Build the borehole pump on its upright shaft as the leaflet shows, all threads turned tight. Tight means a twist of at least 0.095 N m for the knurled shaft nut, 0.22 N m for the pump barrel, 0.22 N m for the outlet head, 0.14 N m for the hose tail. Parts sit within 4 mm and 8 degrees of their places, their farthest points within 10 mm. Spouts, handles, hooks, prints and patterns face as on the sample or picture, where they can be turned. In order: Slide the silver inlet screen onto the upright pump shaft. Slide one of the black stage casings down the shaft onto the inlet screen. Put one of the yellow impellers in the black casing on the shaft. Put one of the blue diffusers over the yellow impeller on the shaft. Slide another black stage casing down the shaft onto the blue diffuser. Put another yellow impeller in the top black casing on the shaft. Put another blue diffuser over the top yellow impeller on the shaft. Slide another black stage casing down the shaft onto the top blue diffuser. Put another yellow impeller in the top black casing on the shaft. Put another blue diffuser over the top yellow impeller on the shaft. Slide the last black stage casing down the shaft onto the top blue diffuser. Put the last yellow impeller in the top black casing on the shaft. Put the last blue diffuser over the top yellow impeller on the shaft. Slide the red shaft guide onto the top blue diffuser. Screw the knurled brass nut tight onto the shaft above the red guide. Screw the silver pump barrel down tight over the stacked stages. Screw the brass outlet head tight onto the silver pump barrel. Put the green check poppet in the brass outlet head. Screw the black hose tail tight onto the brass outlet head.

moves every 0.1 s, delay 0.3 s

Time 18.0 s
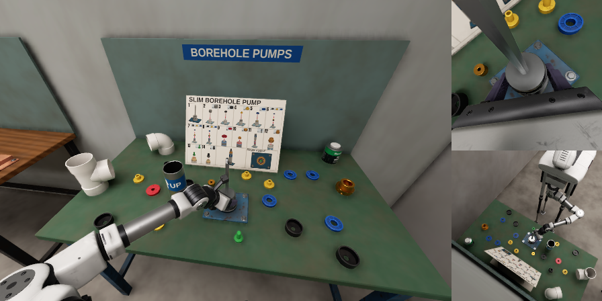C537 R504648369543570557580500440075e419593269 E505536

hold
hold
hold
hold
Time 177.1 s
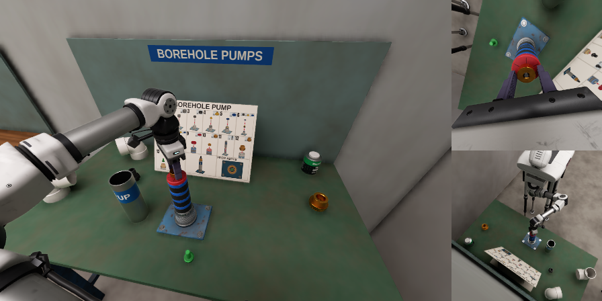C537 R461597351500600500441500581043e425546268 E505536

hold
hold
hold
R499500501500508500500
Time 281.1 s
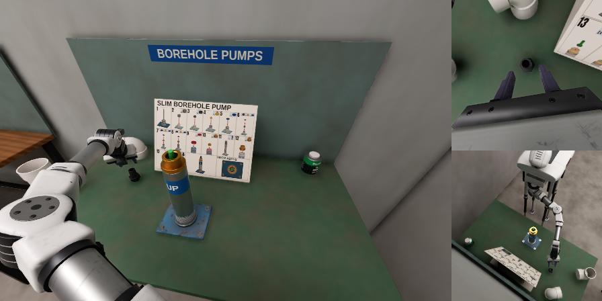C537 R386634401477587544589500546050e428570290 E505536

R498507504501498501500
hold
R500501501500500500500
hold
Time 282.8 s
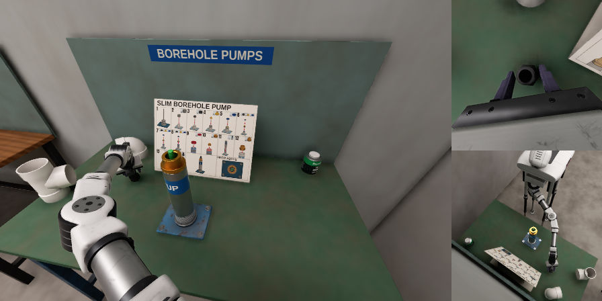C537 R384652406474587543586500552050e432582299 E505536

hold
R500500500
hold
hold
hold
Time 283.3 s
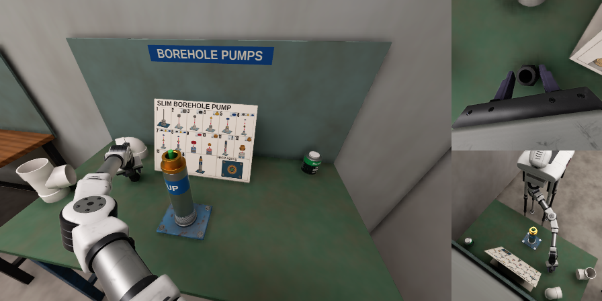C537 R384652406474587543586500552050e433582299 E505536

hold
hold
hold
hold
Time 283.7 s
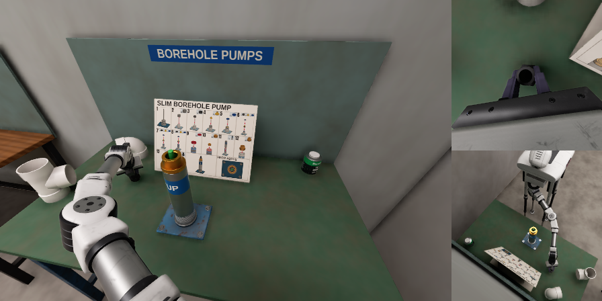C537 R384652406474587543586500552029e433582299 E505536

R502495497
R504488493
R507477487
R511468482
R516462477
R520460475
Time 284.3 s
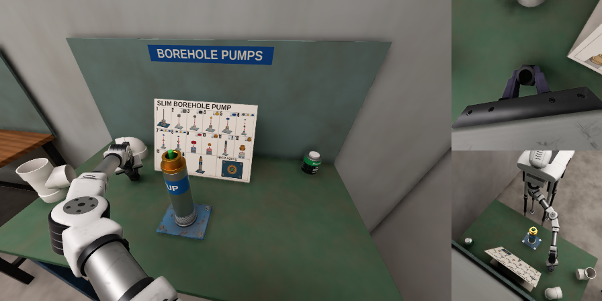C537 R386645402474586543586500552029e429576294 E505536

R523460474
R525461475
R526462475
R527462475e495481469
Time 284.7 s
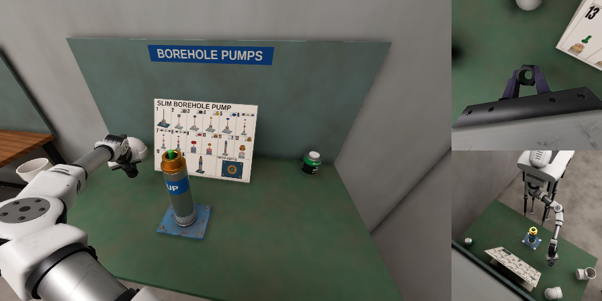C537 R395628391474586543586500552029e425560280 E505536

R527462474e490498468
R525462475e491501470
R525462475e494500474
R526462475e495501477
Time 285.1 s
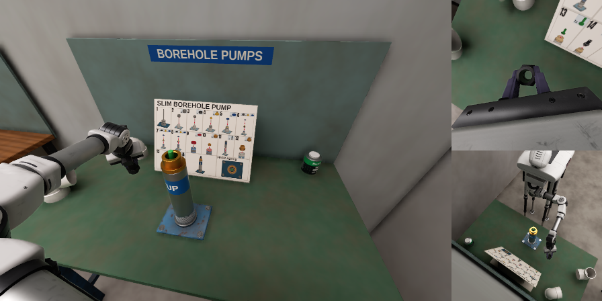C537 R405614382474586543586500552029e423551267 E505536

R526461475e497498479
R526461475e498498482
R526461475e499498485
R526462475e501493486
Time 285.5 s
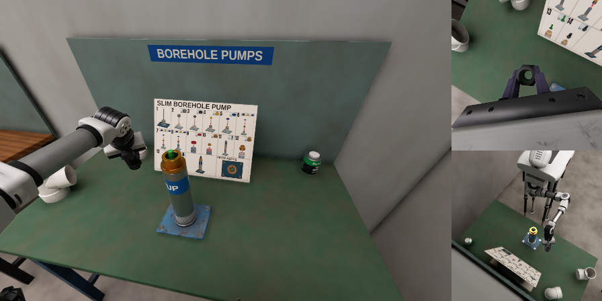C537 R416597371474586543586500552029e421551256 E505536

R526462476e500497490
R527461477e501495493
R531462484e502495503
R536463491e504493514
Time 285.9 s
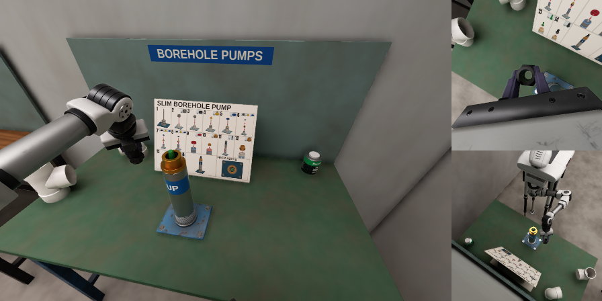C537 R428581361474586543586500552029e421549250 E505536

R540468499e508487520
R543473502e509488525
R543484496e505497523
R538495488e502500513
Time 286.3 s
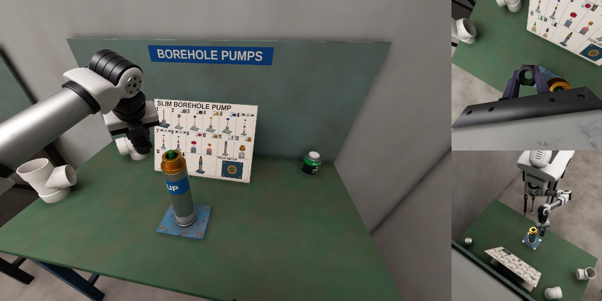C537 R442565356474586543586500552029e423545254 E505536

R526501487
R515502491
R507502495
R503501498
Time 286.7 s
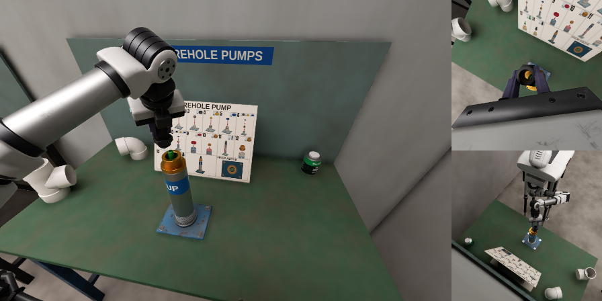C537 R459562353474586543586500552029e424544260 E505536

hold
hold
hold
hold
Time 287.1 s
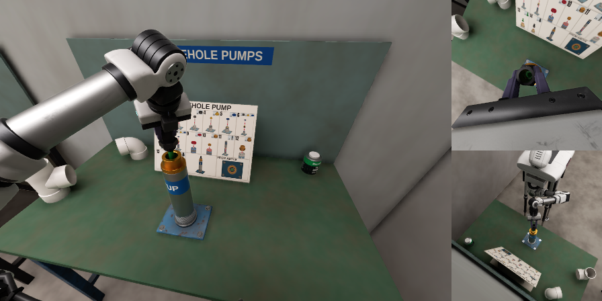C537 R460562352474587543586500552029e424543260 E505536

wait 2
R500504500
R500508500
R500511500
R500511500
R500511500
R500511500
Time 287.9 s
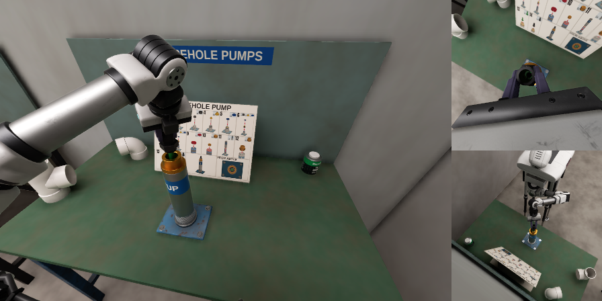C537 R460565352474587543586500552029e424545260 E505536

R500510500
R500508500
hold
hold
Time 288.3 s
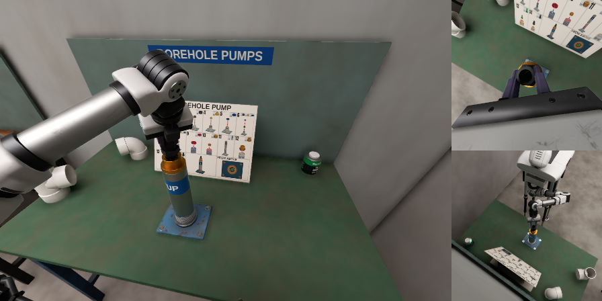C537 R460570352474587543586500552029e423547259 E505536

R500502500500500500513
hold
hold
hold
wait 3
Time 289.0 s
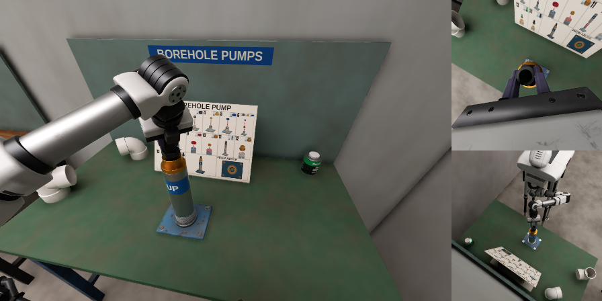C537 R460571352474587543586500552040e423547259 E505536

R500500500498500499500
R500500500496500498500
R501501500493500496500
R501501499490500494500
R501501499488500493500
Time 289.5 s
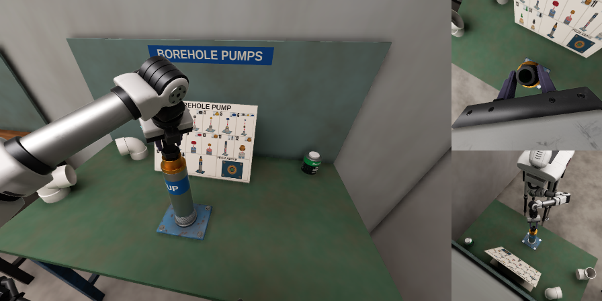C537 R460571352475588541586500552042e423547260 E505536

R501501499486500492500
R501501498485500491500
R501501498485500491500
R501501498487500492500
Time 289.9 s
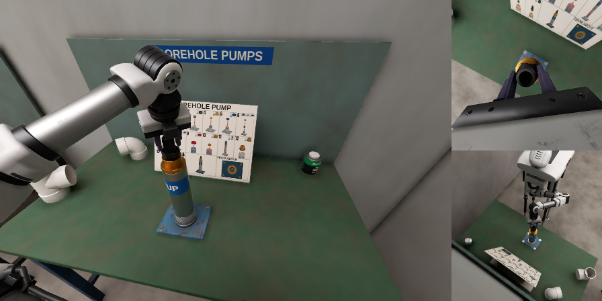C537 R460571351485596524586500552042e424546266 E505536

R501501499489500494500
R501500499492500496500
R500500499495498497500
R500500500498488498500
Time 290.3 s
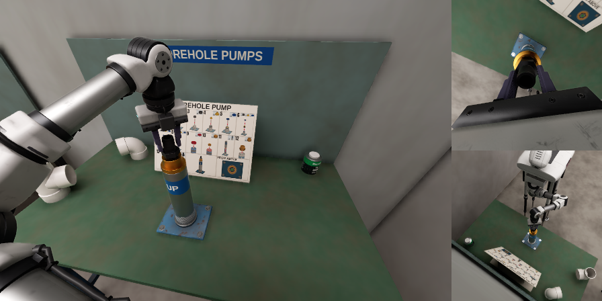C537 R461572351496600507586500552042e426546272 E505536

R500500500499475500500
R500500500500464500500
R500500501500457500500e503490495
R500500500500455500500e502494497
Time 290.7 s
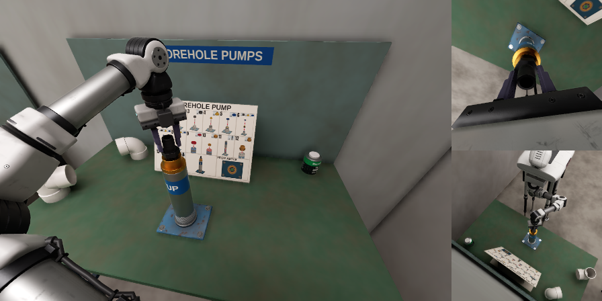C537 R461572351500600500578500562042e427544273 E505536

R500500500500454500500e500500499
R499500500500454500500e499502500
R499500501501454500500e500500500
R500500500501454500500e500500499
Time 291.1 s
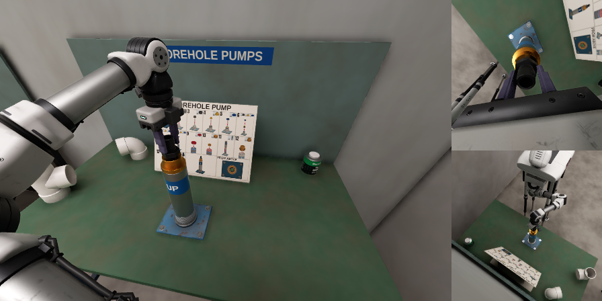C537 R461572351500600500518500598042e428542272 E505536

R500500500500455499500e500500500
R499500500500461499500e500500500
R499500500500469500500e499502500
R500500500500482500500
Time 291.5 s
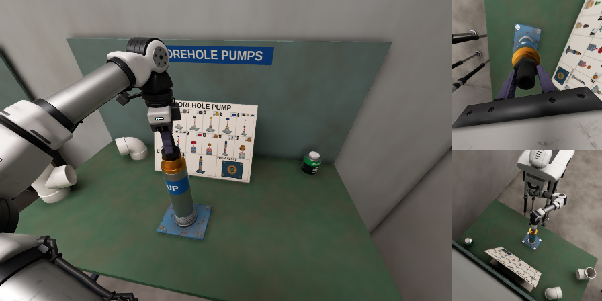C537 R461571351500600500459500591042e428542272 E505536

hold
hold
R500500500500500500478
hold
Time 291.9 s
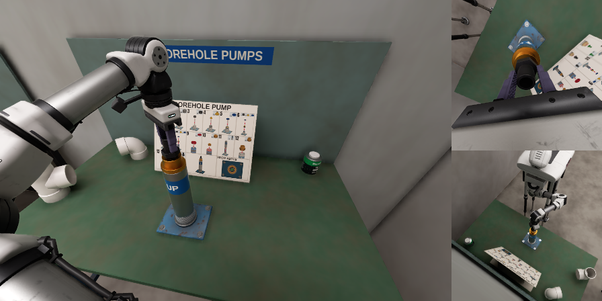C537 R461571351500600500428500569042e428542272 E505536

hold
hold
hold
R499500500
